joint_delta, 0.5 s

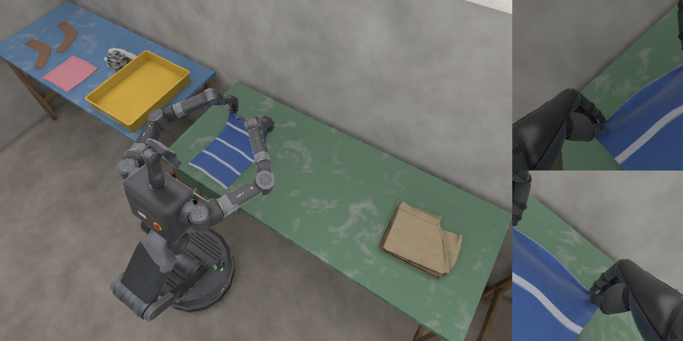R joints 98 25 -74 75 54 -71 46, 702 -106 915, 10 4 -99, 99 7 11, 0, tips 14 39 124, 21 54 126, 1 50 126, -13 47 122, -28 49 109. L joints 98 23 -72 65 61 -69 33, 719 115 915, 5 -5 -100, -98 16 -6, 0, tips 15 -39 125, 21 -54 126, 3 -51 126, -12 -47 122, -28 -49 109. Torso joints 169. Base. Camera -313 -893 2458, 42 36 -83, 58 -81 -6

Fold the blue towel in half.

R528549507628495446565500t507541477i498475488m504487493r500500500l500501500 L520576501672475468593500t507455474i498525488m502515493r500500500l500499500
